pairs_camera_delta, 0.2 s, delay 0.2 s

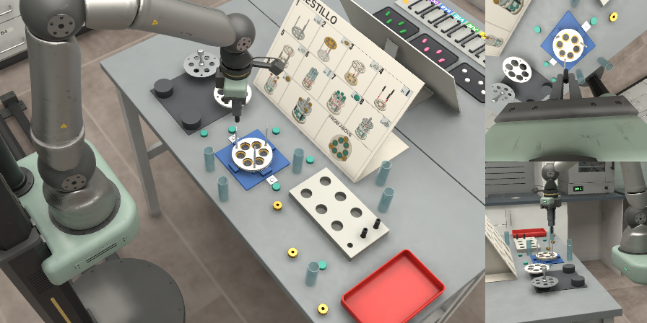R -13 -124 1286, 0 59 81, -7 81 -58, 10. Base. Camera 2004, 0 -59 -81

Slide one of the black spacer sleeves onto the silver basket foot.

position x=-3 y=+5 z=+13 rotation rx=+0.1 ry=-0.5 rz=-0.2 grip=-3 | base forward=+0 left=+0 turn_left=+0.0
